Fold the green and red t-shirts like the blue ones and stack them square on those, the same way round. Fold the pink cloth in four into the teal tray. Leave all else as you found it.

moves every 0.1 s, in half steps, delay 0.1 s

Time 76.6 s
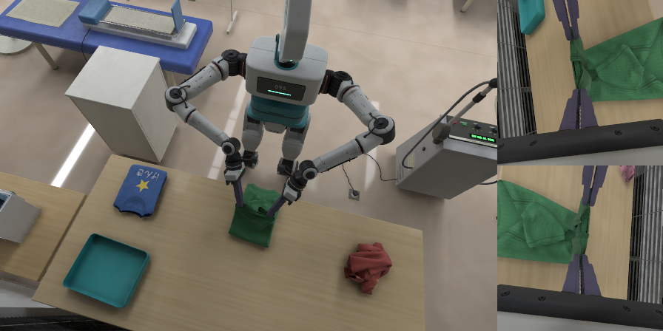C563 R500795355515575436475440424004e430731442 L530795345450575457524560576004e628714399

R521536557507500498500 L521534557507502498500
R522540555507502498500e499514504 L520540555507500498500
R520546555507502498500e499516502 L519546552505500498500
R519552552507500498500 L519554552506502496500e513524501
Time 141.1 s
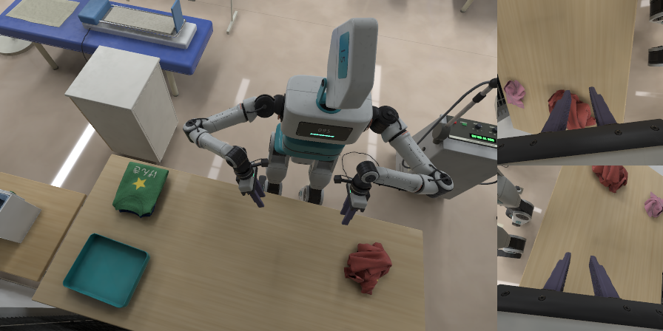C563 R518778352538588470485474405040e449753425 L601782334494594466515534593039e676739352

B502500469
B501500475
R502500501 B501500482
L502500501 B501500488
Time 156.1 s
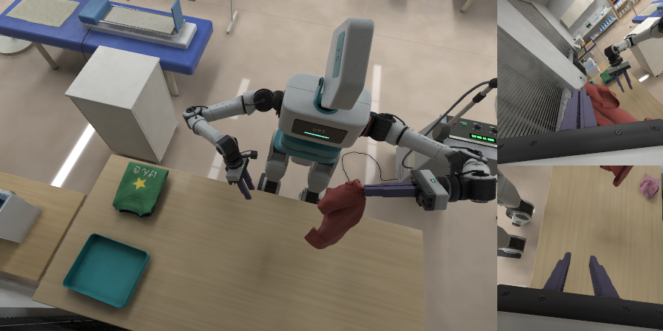C563 R509778359535588467475474407040e447753436 L584678324404526505520557580003e690708362

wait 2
R506484500496498494500
R513468499492494488503
R519450501489492483500
R524438499485490477506
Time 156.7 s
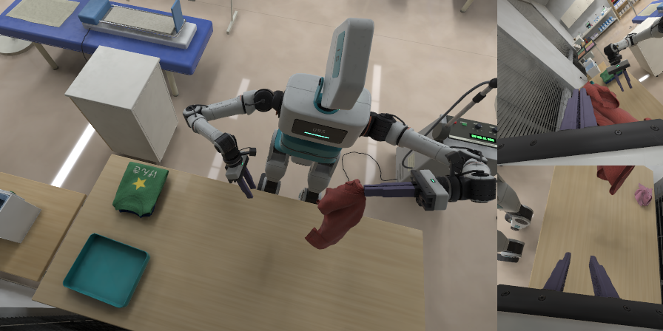C563 R512771359543583464476472407040e447752438 L584678324404526505520557580003e690708362

R528434500483488476500
R528434500484488475503
R528434500484488475500
R525438501484488475500
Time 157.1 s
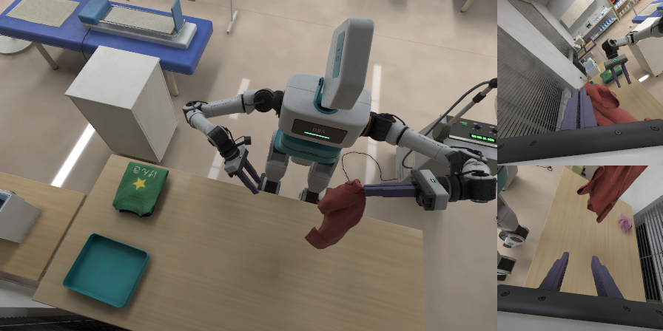C563 R518757359560568459478464409048e447751442 L584678324404526505520557580003e690708362

R527442502484488475500
R527444502484490475504
R525444503491498473500
R521446502498506471500
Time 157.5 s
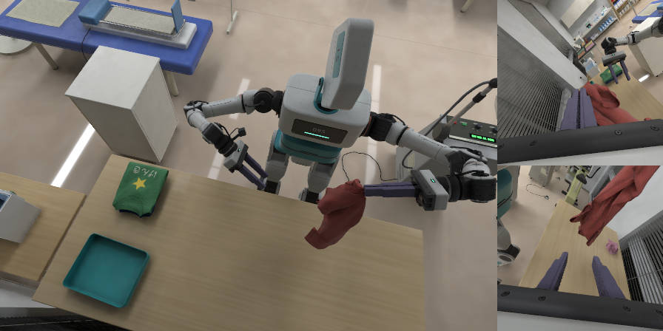C563 R523744359574551456476460412052e447754444 L584678324404526505520557580003e690708362

R521450502503512471500
R523452502504514472500
R520452503506514472500
R520454503504512472504
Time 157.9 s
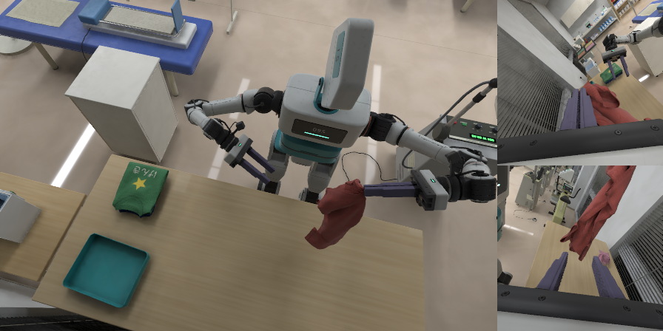C563 R528733360579536450460469414052e447754447 L584678324404526505520557580003e690708362

R521456502504512472500
R520456503505514470506
R518458503504514472500
R518460503504512472500
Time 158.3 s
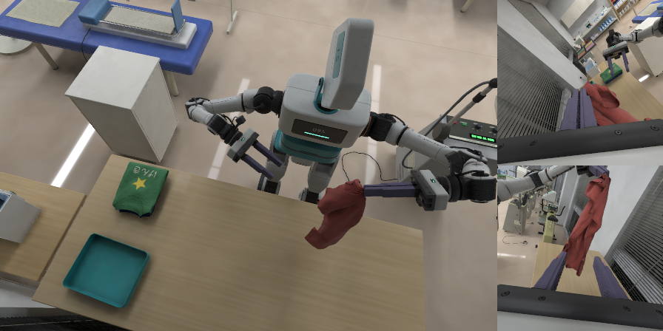C563 R532724360580521443446483418058e448755450 L584678324404526506520557580003e690708362

R516462502504512472500
R516466502504514472500
R514474503504512478500
R509482504502506484503
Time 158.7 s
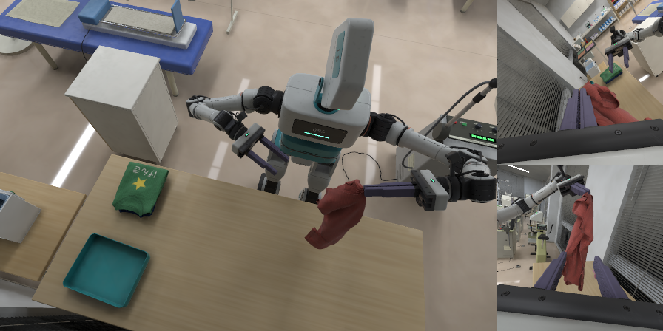C563 R536717361577508436436497423058e448755453 L584678324404526506520557580003e690708362

R504490501501502492500
hold
hold
hold
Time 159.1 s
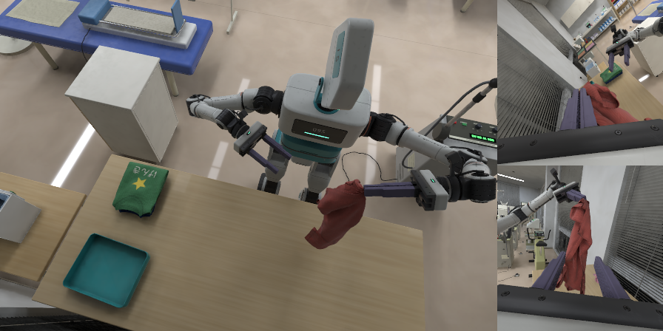C563 R536715361576505435435500424061e448755454 L584678324404526505520557580003e690708362

hold
hold
hold
hold
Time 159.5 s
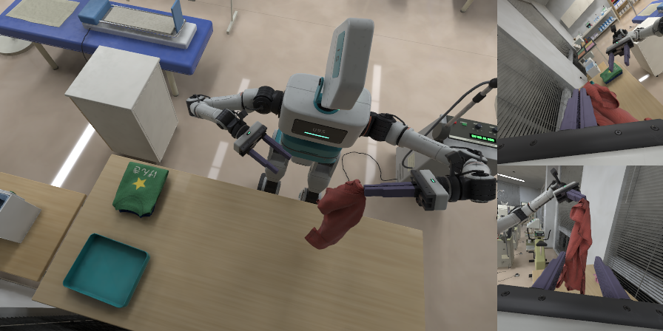C563 R536715361576505435435500424061e448755454 L584678324404526505520557580003e690708362

hold
hold
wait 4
R501500496498502499497 L498500499497496501500
R501500492496504499500 L494500498497492501500
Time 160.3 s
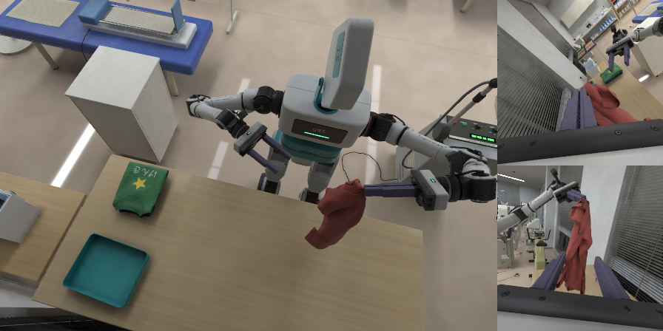C563 R536715361576505435435500424061e448755454 L584678324403526505519557580003e690708362

R500502489496504500500 L493502497500490500500
R499502487496504500500 L490502494500486500500
R498502482494506500500 L490502494500484500500
R500502483493506502496 L489502496500484500500
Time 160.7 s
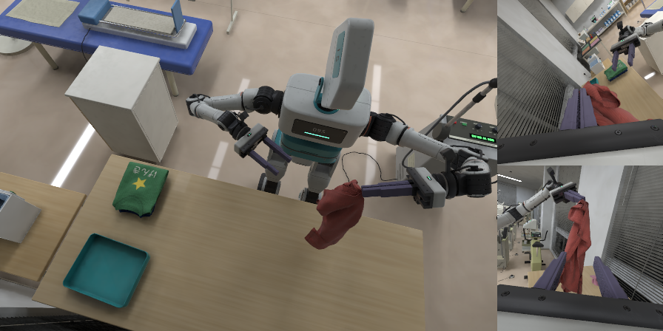C563 R536716358574503433433497426058e448754454 L582678323403526496512557581003e692708364

R500502483493506502500 L489502496500486500500
R498500482494506500500 L490502494500486500500
R498502482494506500500 L491500495499484502500
R498502482493506502497 L491500495499484502500
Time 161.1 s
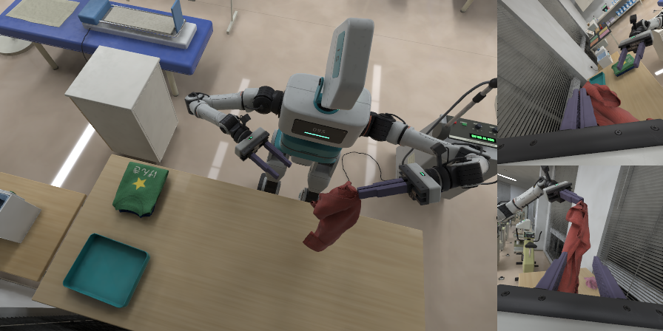C563 R536716354571499430430493429054e447751454 L579679322404526485503557582003e693707366

R500500483493504502500 L489502496500484500500
R498502482496504500500 L489502496500484500500
R498502484496506500500 L489504496500484500500
R499502485494506500497 L491502495500486500500
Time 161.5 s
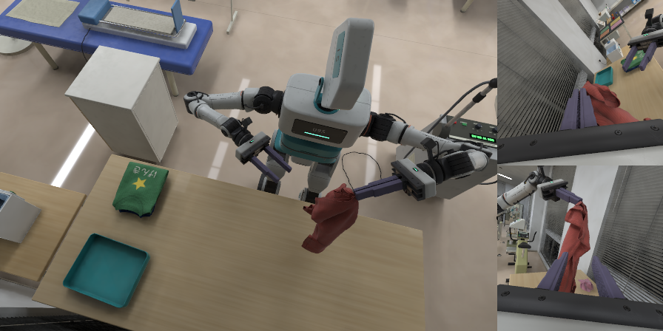C563 R536716350568497427427489432051e446748453 L577679321407525474493557582003e694705368

R499502485494506500500 L491502495500486500500
R498502482493506502500e501508487 L489502496498484499500e501480515
R500500483493506502500e500516483 L491502496498484499500
R499500485494506500496e506526479 L491500496500484500500
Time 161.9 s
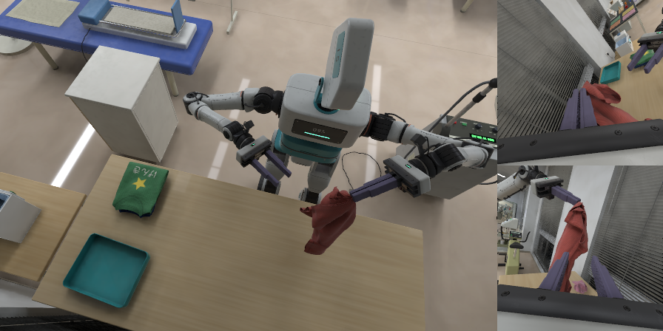C563 R536717347565493424424485436048e446750450 L575680320411526463484558580003e694701371

R498502484494504500500e507532481 L491502495500484500500
R498504482493504502500e509534478 L491502495500484500500
R498502482493506502500e512536475 L491502496500486500500
R499500485494506500497 L491500496499486502500
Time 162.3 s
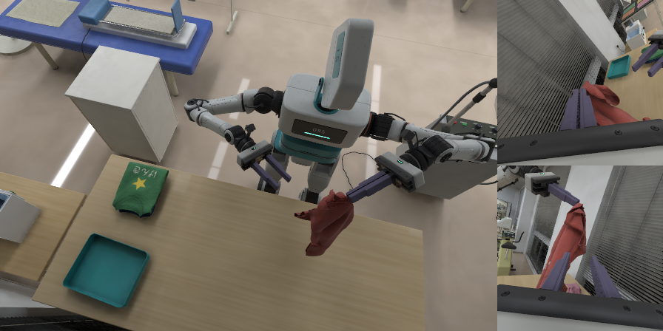C563 R535717343562490423422482440044e448757445 L573680319415526453475558578003e693697373

R499500485496506500500 L491502496499484502500
R498502482496506500500 L491502495500484500500
R498502482493506502500 L491502495500484500500
R499502485493506502497 L493502495500484500500
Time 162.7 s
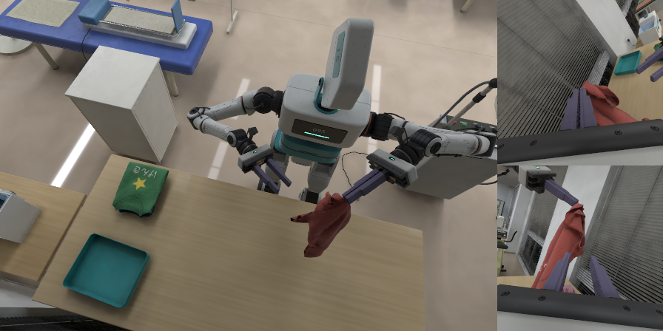C563 R535717339559486420420479444041e451765440 L571681318421525444466558574003e690692374

R499502485494506500500 L493502497500484500500
R499502485494504500500 L493502497500484500500
R498502484494504500500 L491502496500484500500
R498500484493506502497 L491502496500486500500
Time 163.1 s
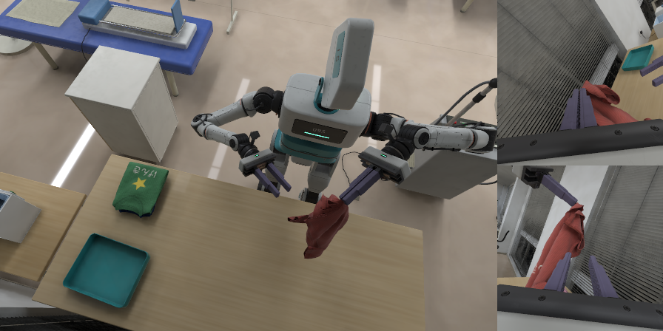C563 R535718336556482419418476448038e455771437 L569681317428525435457557570003e687687375

R501500487 L495502496500488500500
R501500492497504501500 L497500497499490502500e488494493
R500500496498502499500
hold
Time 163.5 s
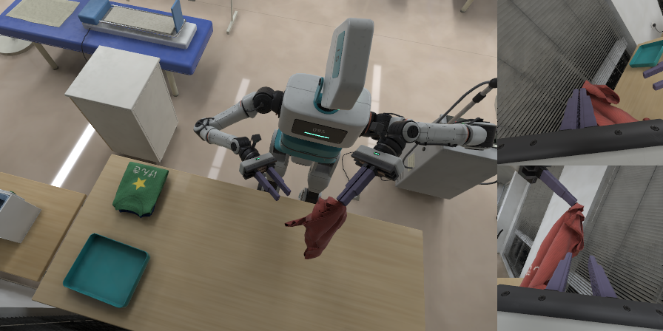C563 R535718334553480418416474452035e457774435 L568682316434525429451557566003e684685374

hold
hold
hold
hold
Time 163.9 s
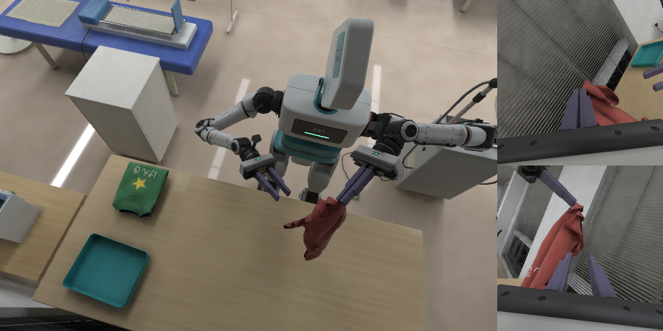C563 R535718333553480418416474452035e457774435 L568682316434525429451557566003e684685374

hold
hold
hold
hold
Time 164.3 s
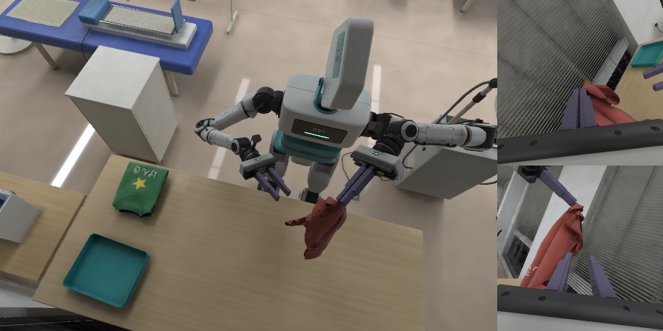C563 R535718333553480418416474452035e457774435 L568682316434525429451557566003e684685374

hold
hold
hold
hold
hold
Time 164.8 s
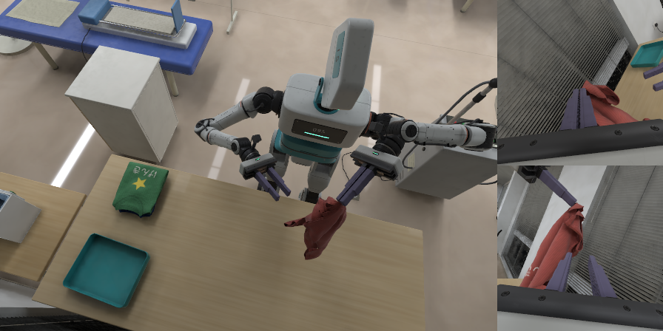C563 R535718333553480418416474452035e457774435 L568682316434525429451557566003e684685374

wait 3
R509500486
R520498471
R529496458
R535496449
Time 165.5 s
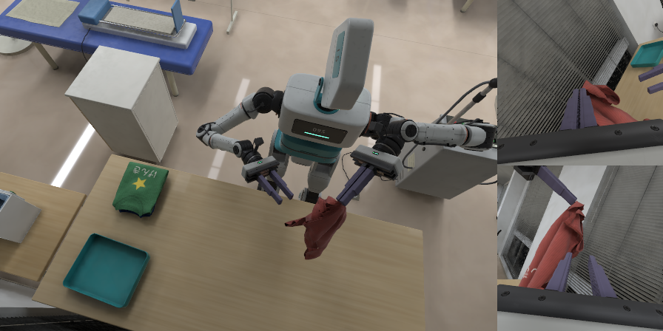C563 R539718328553480418416474452035e461777426 L568682316434525429451557566003e684685375

R537496448e537510431
R535496449
R530496456
R528494459
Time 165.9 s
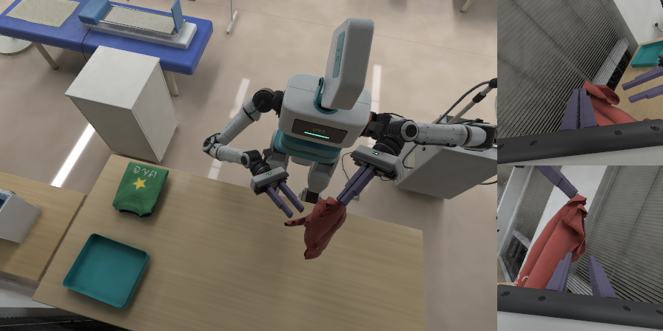C563 R546717317554480418416474452035e469779412 L568682316434525429451557566003e684684375

R525494463
R522492466
R520492469
R517492472
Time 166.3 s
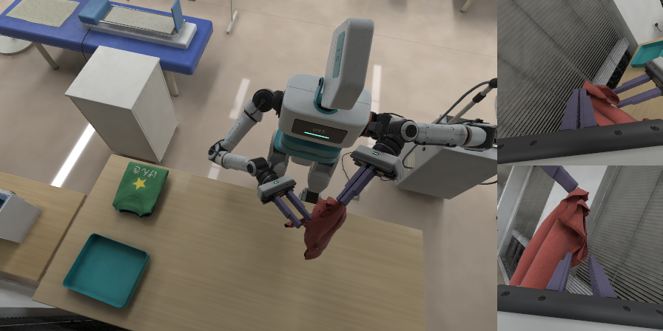C563 R551715309554480418416474452035e475779404 L568682316434525429451557566003e684685374

R512494479
R508494486
R505496493
hold
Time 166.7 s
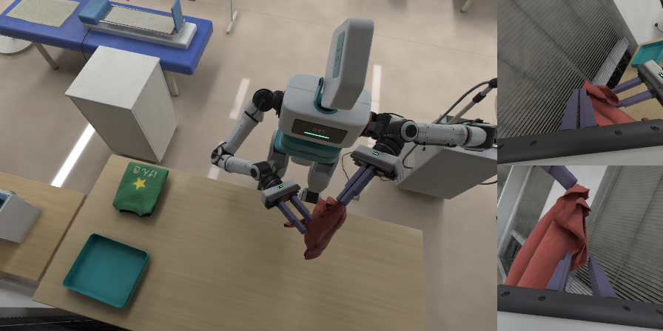C563 R554714306554480418416474452035e478778400 L568682316434525429451557566003e684685374

hold
hold
hold
hold
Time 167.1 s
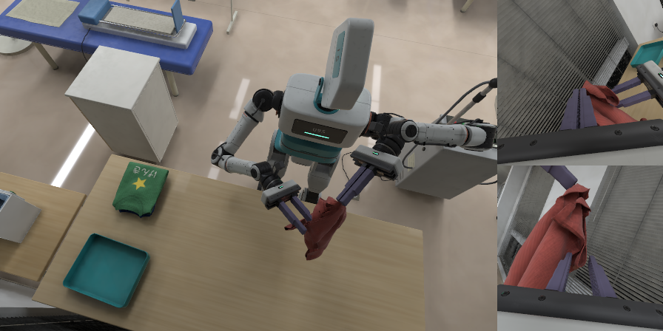C563 R554714306553480418416474452035e478778400 L568682316434525429451557566003e684685374

hold
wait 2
R500500500500500500488
hold
hold
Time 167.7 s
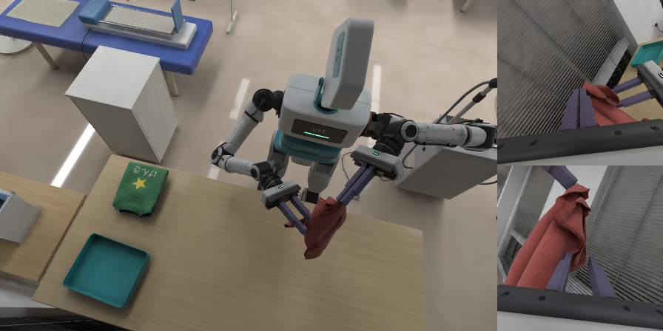C563 R554714306553480418416474452035e478778400 L568682316434525429451557566003e684685374

hold
hold
hold
R500500500500500500490
R500500500500500500490
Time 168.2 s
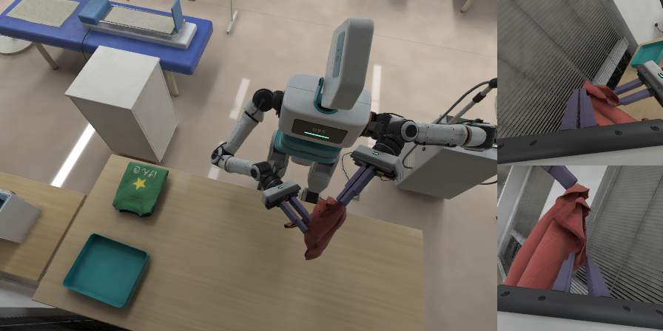C563 R554714306553480418416474452013e478778400 L568682316434525429451557566003e684685374

R500500500500500500497
hold
hold
hold
R500500500500500500495
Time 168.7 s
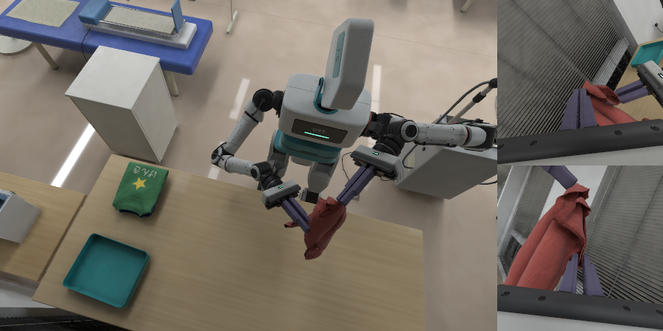C563 R554714306553480418416474452010e478778400 L568682316434525429451557566003e684685374

R500500500500500500495
hold
hold
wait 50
R497494503500498504500 L504502501500506500500
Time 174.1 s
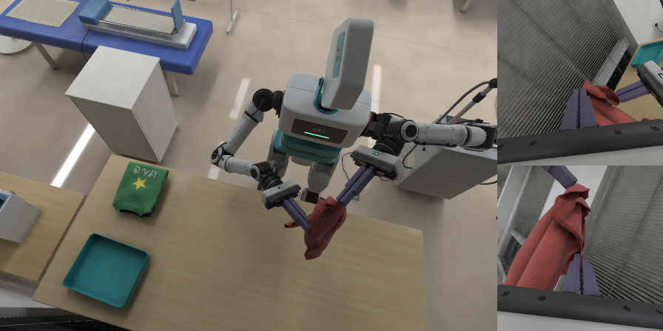C563 R554714306554480418416474452003e478778400 L568682316434525429451557566003e684685374

R493488506503494510500 L510504502500512500500
R491482507504490517500 L518504503500518500500
R489476511507486520500 L521504506500522500500
R487472517507486520500e440406507 L521504506500526500500
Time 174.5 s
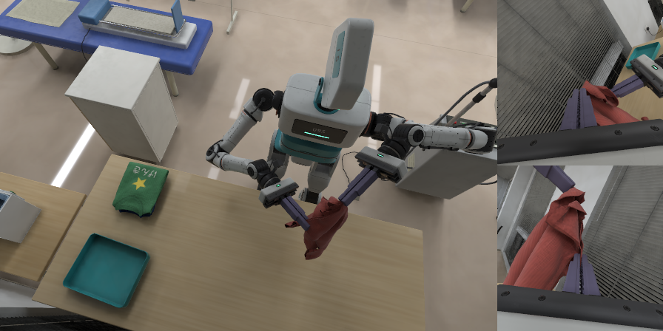C563 R552711307559487421422468447003e468765400 L570683317427525436458557571003e690692374

R489472517507486522500e452414507 L519504505500526500500
R491474518507486522500 L519504505500526500500
R494472521507486522500 L519504505498526499500
R496472522507486520500 L517506506498526499500
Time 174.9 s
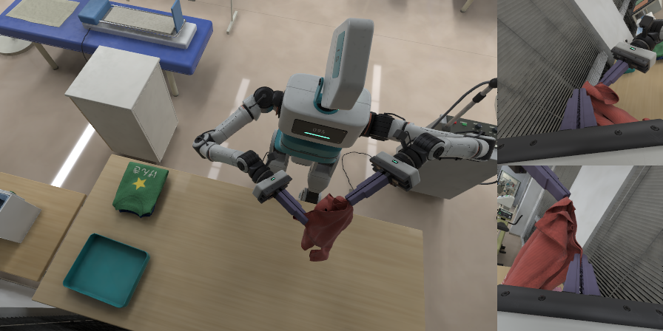C563 R550705311568501427433459437003e460749401 L575683318416525452473557577003e695701372

R498472523509486521500 L515504506500526500500
R500472523508486523500 L515504506500526500500
R501470526507484522500 L514504508500526500500
R502470529505484519500 L514504508500526500500
